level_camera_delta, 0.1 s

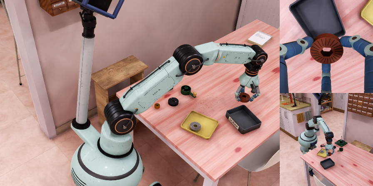R 524 1153 1250, -1 100 -1, -86 0 51, 53, tips 0 -34 146, 30 17 146, -30 17 146. Base. Camera 2056, 0 67 74, 100 0 0

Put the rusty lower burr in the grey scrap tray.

R528533483500506499485t500510497i486492495m514492495 B500500500
